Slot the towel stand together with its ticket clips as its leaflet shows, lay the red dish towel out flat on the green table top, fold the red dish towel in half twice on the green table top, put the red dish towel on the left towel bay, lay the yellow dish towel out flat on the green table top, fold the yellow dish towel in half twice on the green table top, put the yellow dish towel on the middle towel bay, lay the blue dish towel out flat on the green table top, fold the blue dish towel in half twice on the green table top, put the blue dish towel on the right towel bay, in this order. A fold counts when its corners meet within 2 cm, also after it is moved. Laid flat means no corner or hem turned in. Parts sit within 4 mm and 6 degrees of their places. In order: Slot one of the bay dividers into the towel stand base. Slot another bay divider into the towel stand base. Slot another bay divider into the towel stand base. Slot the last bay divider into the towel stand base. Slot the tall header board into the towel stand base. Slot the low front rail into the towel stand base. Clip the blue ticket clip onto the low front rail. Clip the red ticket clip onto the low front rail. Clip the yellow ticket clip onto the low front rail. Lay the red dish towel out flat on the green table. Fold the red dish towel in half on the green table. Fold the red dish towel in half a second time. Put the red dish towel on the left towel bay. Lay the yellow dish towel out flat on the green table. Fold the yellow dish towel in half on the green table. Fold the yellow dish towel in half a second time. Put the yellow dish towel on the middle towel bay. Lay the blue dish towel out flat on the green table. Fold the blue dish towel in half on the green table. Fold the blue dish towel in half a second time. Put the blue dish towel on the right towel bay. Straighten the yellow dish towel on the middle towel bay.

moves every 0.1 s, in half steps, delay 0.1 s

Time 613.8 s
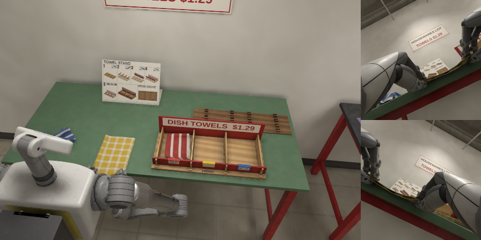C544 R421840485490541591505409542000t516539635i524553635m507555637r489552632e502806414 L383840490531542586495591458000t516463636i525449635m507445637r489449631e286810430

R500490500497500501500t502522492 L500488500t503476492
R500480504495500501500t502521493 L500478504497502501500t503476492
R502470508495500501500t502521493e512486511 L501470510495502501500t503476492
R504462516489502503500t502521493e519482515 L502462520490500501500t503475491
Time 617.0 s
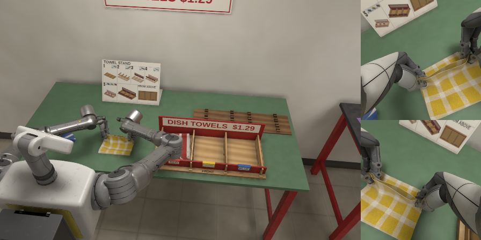C544 R429832545475592469511534593000t517540635i525553635m506554637r489552632e495761467 L391831550517592464489466407000t517459635i527447635m506447636r489449631e310771485

R502506508496502500500t502520493 L502506508497500501500t502486495i496508497
R501500503497500501500t502520493 L499502502499500502500t501489497i497507498m501504498
Rt502520493 L498498499t501489497
R499498497501500498500t502520493 Lm500504498
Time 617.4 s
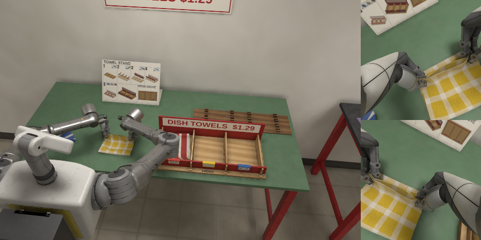C544 R429833548474590466511538592000t517540635i525553635m506554637r489552632e492761469 L391833552516591461489463408000t517460635i526447635m507447636r489449631e314770487

R499498497t502520493 Lt501488496
Rt502520493 Lt501488496
Rt502520493 Lt501488496
Rt502520493 Lt501488497
Rt502520493 Lt501488497
Rt502520493 Lt501488496
R498496499t502520493 L498498499t501488496
R496496502t502520493 L496498502t501488496
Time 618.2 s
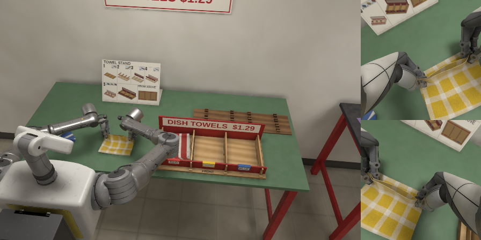C544 R429833548475591466512537592000t517540635i525553635m506554637r489552632e491761469 L391833552516591462489463408000t517460635i526447635m506447636r489449631e314770487

R497496505t502520493 L497498505t501488496
R497496505t502520493 L497496505t501488497
R497494505t502520493 L498496503t501488497
Rt502520493 L497498501
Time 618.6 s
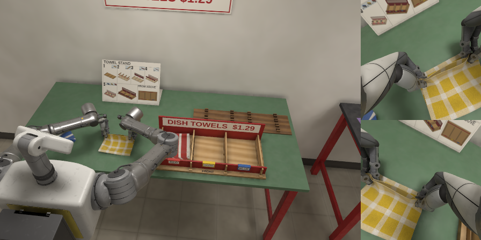C544 R429833549475591466512537592000t517540635i525553635m506554637r489552632e490761470 L391833553516591461489463408000t517460635i526448635m506448636r489449631e314770487

R498496499t502520493 L498498499t501488496
Rt502520493 L498498499t501488496
Rt502520493 Lt501488496
Rt502520493 Lt501488496
Rt502520493 Lt501488496
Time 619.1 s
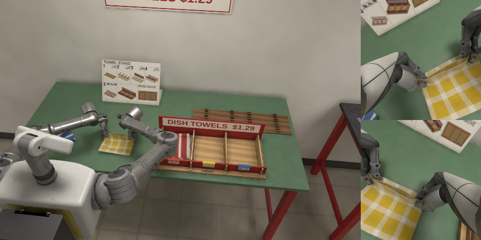C544 R428832549475591466512537592000t517540635i525553635m506554637r489552632e490760470 L390832554516591462489463408000t517460635i526448635m506448636r489449631e314770487

Rt502519493i497490496m500493496 L499498497498500499500t501488496i498505498m500503498r500499500
R498498499500498500500t500506498i500503501m501506500r499511502 Lt499500500i500493502m501491502r499489502
Rt496480501i503531504m501524502r499531503 L500496500t496522501i501470504m501471503r499469503
R500498500t494464500i501540502m500544501r500542501 Lt494535499i501455501m500451501r500458501
Rt494462499i501537499m499536499r501539498 L500498500t494536498i501456499m499461498r500461498
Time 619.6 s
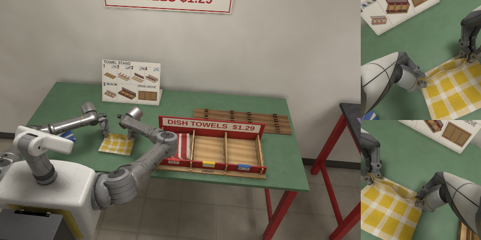C544 R428832550475591466511537592004t517540635i526560637m507561637r488563634e489760470 L390832554516591461489462408007t516464636i526441637m507438638r488437633e314770487

R500496500t496475498i498523497 Li498476496m499479496
R500496500i498514496m499510497r500510498 L498498499i498490497m500493497
hold
R500498500 L500496500m500498500
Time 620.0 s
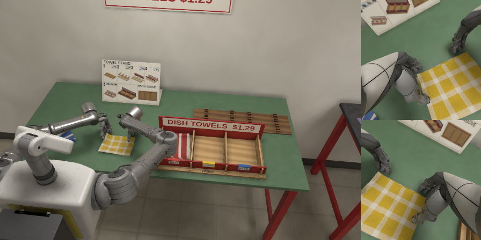C544 R428832550475591466511538592079t511502634i525598637m506597636r489601632e489760470 L390832554516591461489462408082t511499634i525400636m507400635r488399632e315770487

L500496500i500499500
L500498500
R500498500
L500498500
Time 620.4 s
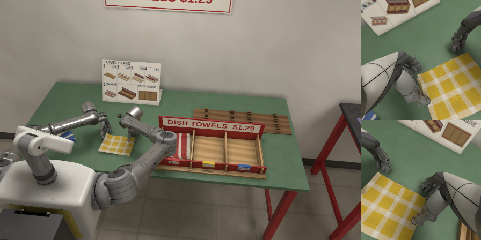C544 R428832551475591466511538592085t510501634i524602636m506601635r489602632e489760471 L390832555516591461489462408085t510500634i525398635m507398635r488398632e315769488

R500496500
L500496500
hold
R498498499
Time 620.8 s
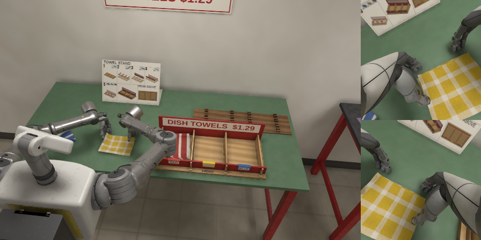C544 R428832551475591466511538592085t510501634i524602636m506601635r489602632e488760471 L390832555516591461489462408085t510500634i525398635m507398635r488398632e315769488

R500498500 L500498500
hold
R500496500
R500496500 L498496499
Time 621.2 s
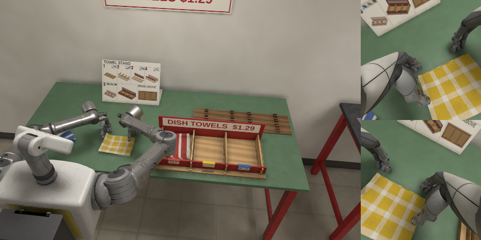C544 R428832551475591466511538592085t510501634i524602636m506601635r489602632e488760471 L390832556516591461489462408085t510500634i525398635m507398635r488398632e316769488

hold
R500498500 L500498500
L500498500
R500498500 L500498500
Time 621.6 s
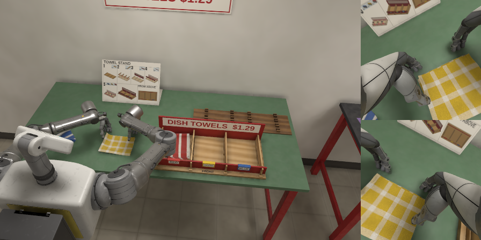C544 R428832552475591466511538592085t510501634i524602636m506601635r489602632e488760471 L390832556516591461489462408085t510500634i525398635m507398635r488398632e316769488

hold
R498496499 L500496500
hold
hold
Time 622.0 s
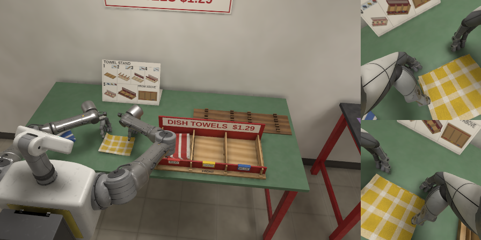C544 R428832552475591466511538592085t510501634i524602636m506601635r489602632e487760471 L390832557516591461489462408085t510500634i525398635m507398635r488398632e316769488

hold
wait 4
R500492493503500499500 L499494495504500500500
R500488488507498495500 L499490490508500502500
R502482485514496492500e520490493 L499486486516502504500
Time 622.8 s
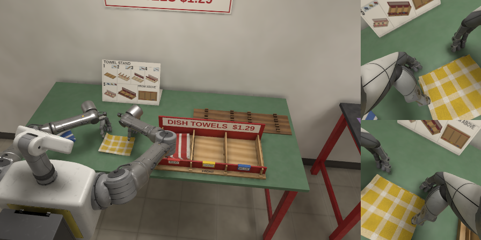C544 R428831552476591467511536593085t510501634i524602636m506601635r489602632e488760471 L390831556516591463489464407085t510500634i525398635m507398635r488398632e316769488

R502478480518494489500 L501482482519502506500
R501478478519488490500 L500484479521502507500e480500495
R502484476518480489500 L501488478519502506500
R504488477516474493500 L499496478518502505500
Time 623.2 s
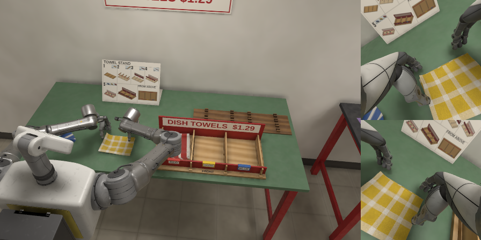C544 R429827548485596479506523597085t510501634i524602636m506601635r489602632e494758469 L390828553511596476489477403085t510500634i525398635m507398635r488398632e311769487

R504492477515472495500 L499500478515502506500
R507492476515472495500 L500500479515500506500
R506492478515470495500 L500500479513500505500
R506492478515470495500 L499502478513502505500
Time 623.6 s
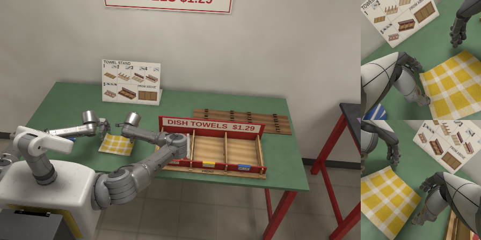C544 R431826544493599488486511598085t510501634i524602636m506601635r489602632e501758464 L390828550506599488489488401085t510500634i525398635m507398635r488398632e307772484

R506494478513470494500 L499502478513502505500
R503494479512470495500 L499502481513500505500
R502494480511470497500 L499502486511500504500
R502496485508470498500 L500504488507500504500
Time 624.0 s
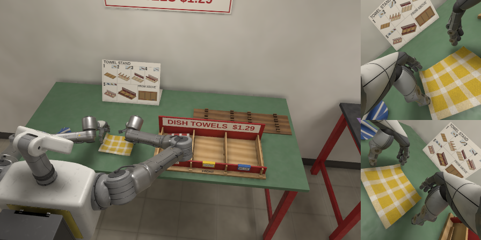C544 R432825541499600497465502594085t510501634i524602636m506601635r489602632e507757460 L390829546502600497489498401085t510500634i525398635m507398635r488398632e306775482

R502496488504468500500e512474500 L499504490505500503500
R501498491502466501500e508464507 L500504493
R500498493502466501500 L499506495
R498500492500468500500 L499506497
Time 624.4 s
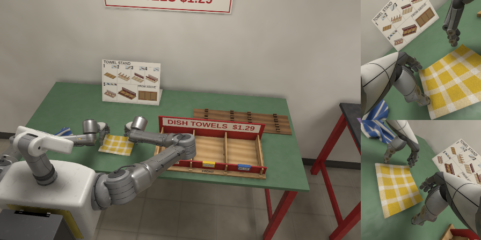C544 R432825539500600500443499582085t510501634i524602636m506601635r489602632e510752459 L390830545500600501489501401085t510500634i525398635m507398635r488398632e306776481

R499500490500468500500 L499504497503502499500
R498498492499466502500 L499504497
R498498492499466502500 L499506495
R497498494500468500500 L499506497
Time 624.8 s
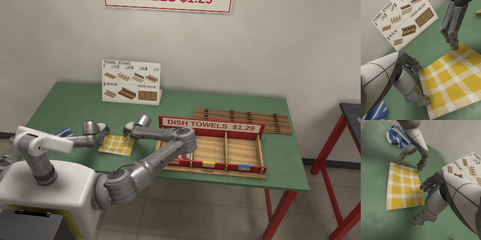C544 R432825537499600500424499565085t510501634i524602636m506601635r489602632e510744462 L390832545500600502488502401085t510500634i525398635m507398635r488398632e305777481

R497500494500468500500 L499508497
R496500495500466500500 L499508497
R493498496500466500500 L499508497
R492500498500466500500 L499508497
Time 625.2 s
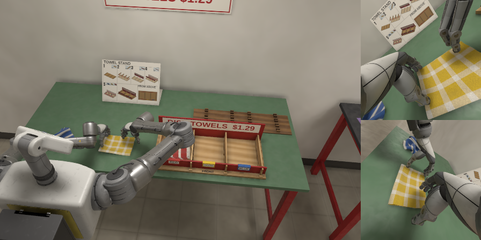C544 R432825537498600501410498545085t510501634i524602636m506601635r489602632e507738465 L390834545500600502488502401085t510500634i525398635m507398635r488398632e306778480

R492502498500466500500 L499510497
R492502498500468500500 L499510497
R492500498500472500500e475520516 L499508497e503498502
R495500497500480500500
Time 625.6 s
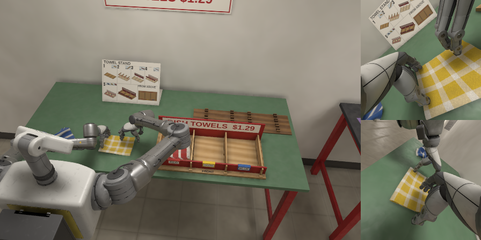C544 R430826537498600500403498524085t510501634i524602636m506601635r489602632e504742467 L390836545500600502488502401085t510500634i525398635m507398635r488398632e306780479

R497498498500488500500 L498500499
hold
R499498497500498500500
hold
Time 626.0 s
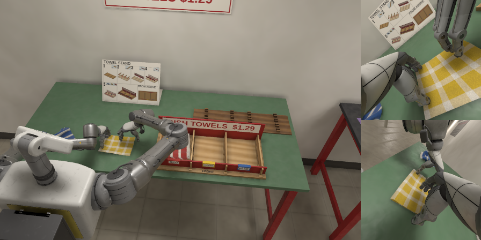C544 R430826537497600500401497514085t510501634i524602636m506601635r489602632e502744468 L390837545500600502488502401085t510500634i525398635m507398635r488398632e306779480

hold
hold
L499502497
L501504498
hold
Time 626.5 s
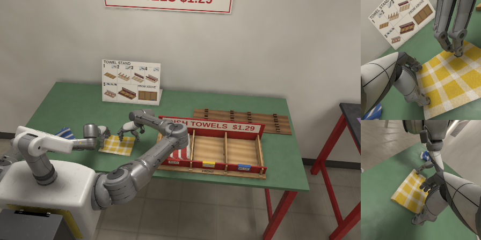C544 R430826537497600500401497514085t510501634i524602636m506601635r489602632e502744468 L390837545500600502488502401085t510500634i525398635m507398635r488398632e306779480

L498502499
hold
L498502499
L499502497
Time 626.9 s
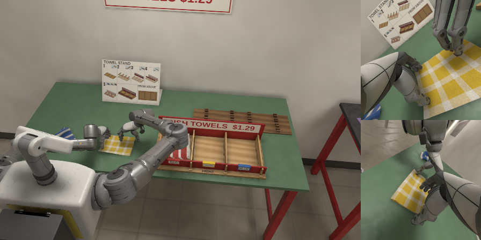C544 R430826537497600500401497514085t510501634i524602636m506601635r489602632e502744468 L390838545500600502488502401085t510500634i525398635m507398635r488398632e306780479

L499504497
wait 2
L498504499
Lm500501501
L499504497
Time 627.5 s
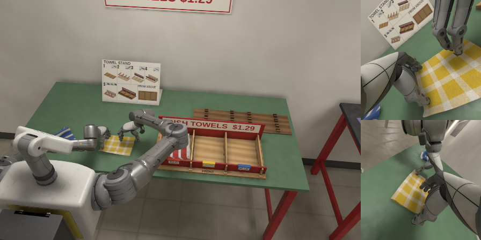C544 R430826536497600500401497514085t510501634i524602636m506601635r489602632e501744468 L390839545500600502488502401085t510500634i525398635m507398635r488398632e306780479

L499506497
hold
Lt500499501
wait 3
Lt500498500i500502500m500501500r500502500
Lt500493500i500504500m500502500r500505500
Lt500489501i500507501m500504500
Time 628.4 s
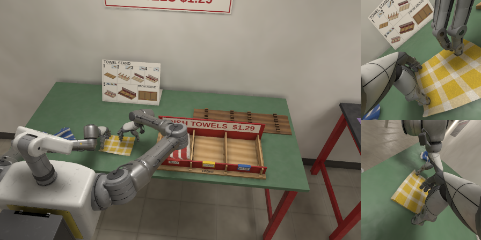C544 R430826536497600500401497514085t510501634i524602636m506601635r489602632e501744468 L390839545500600502488502401085t510500634i525399635m507399635r488399631e306780479

Lt500489500r500504500
Lt500492500m500504500r500503500
Lt500496500i500503500r500503500
Lt500496500i500504500m500504500r500504500
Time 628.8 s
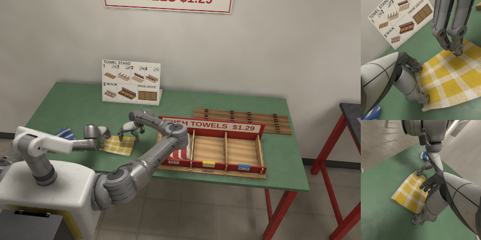C544 R430826536497600500401497514085t510501634i524602636m506601635r489602632e501744468 L390838545500600502488502401074t511493634i525403636m507401635r488404631e306780479

Lt499498500
Lt500499500i500502500r500503500
hold
hold
R498498499t500499500i500501500r500501500 L498502496t499500500
